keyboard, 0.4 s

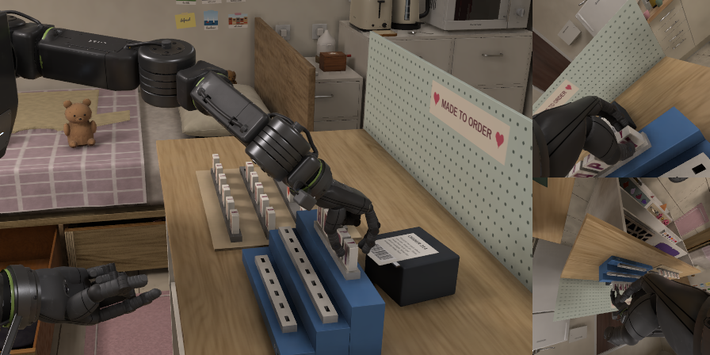R -130 402 649, 96 -25 13, 9 71 70, 29, tips 12 11 104, 12 68 105, 5 37 62, -9 34 56, -18 33 50. L 133 488 910, 11 99 4, -95 12 -29, 24, tips 12 -20 104, 20 -57 105, 6 -57 105, -9 -34 50, -19 -35 44. Base. Camera 627, 0 38 92, 100 -1 0

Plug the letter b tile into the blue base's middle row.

L> a8 r26 w9 z12 thumb 0 4 0 index 0 -5 0 middle 0 -6 0 ring 0 0 1 little 0 -1 2
